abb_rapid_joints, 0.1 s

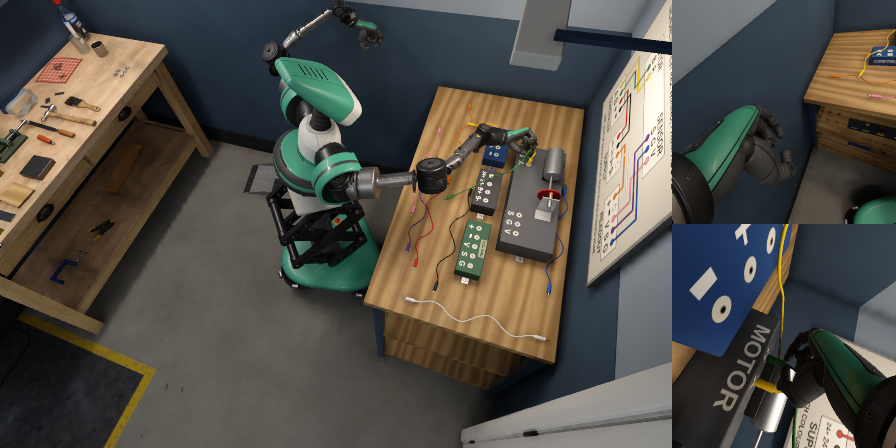R joints 113 28 -120 68 27 -52 23, 792 -285 107, 47 -81 -35, 86 50 -1, 0, tips 16 41 105, 18 66 107, 7 45 63, -10 43 56, -22 42 51. L joints 106 102 -64 115 106 -78 27, 424 393 227, 0 -34 -94, -100 -8 3, 9, tips 17 -30 106, 18 -64 108, 6 -43 74, -10 -40 66, -22 -39 60. Torso joints 181. Base. Camera -97 -999 1347, 7 50 -86, 94 -33 -11
T_ROB_R: MoveAbsJ [113.5,28.0,-120.1,67.6,27.0,-52.0,22.5], vmax, fine, tool0;
T_ROB_R: g_MoveTo 0.0;
T_ROB_R: Set_thumb [16.1,41.3,105.1];
T_ROB_R: Set_index [18.0,65.7,107.1];
T_ROB_R: Set_middle [6.6,45.3,62.7];
T_ROB_R: Set_ring [-9.9,42.9,55.9];
T_ROB_R: Set_little [-21.8,41.9,51.1];
T_ROB_L: MoveAbsJ [105.6,102.1,-64.0,114.5,105.9,-77.8,27.1], vmax, fine, tool0;
T_ROB_L: g_MoveTo 8.9;
T_ROB_L: Set_thumb [17.2,-29.8,106.1];
T_ROB_L: Set_index [17.9,-64.3,107.6];
T_ROB_L: Set_middle [6.3,-43.3,74.3];
T_ROB_L: Set_ring [-9.8,-40.1,66.1];
T_ROB_L: Set_little [-21.7,-39.0,59.7];
Set_torso [181.4];
Set_base [0.0,0.0,0.0];

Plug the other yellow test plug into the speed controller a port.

T_ROB_R: MoveAbsJ [113.8,28.1,-119.9,68.4,27.1,-52.8,22.5], vmax, fine, tool0;
T_ROB_R: g_MoveTo 5.4;
T_ROB_R: Set_thumb [17.1,33.6,106.0];
T_ROB_R: Set_index [18.0,63.6,108.1];
T_ROB_R: Set_middle [6.6,44.3,68.7];
T_ROB_R: Set_ring [-9.9,40.3,60.5];
T_ROB_R: Set_little [-21.8,41.3,54.6];
T_ROB_L: g_MoveTo 9.2;
T_ROB_L: Set_thumb [17.3,-30.2,106.3];
T_ROB_L: Set_index [17.9,-64.4,107.7];
T_ROB_L: Set_middle [6.2,-43.4,74.9];
T_ROB_L: Set_ring [-9.9,-40.1,65.7];
T_ROB_L: Set_little [-20.9,-39.0,59.7];
Set_base [0.0,-0.1,0.0];
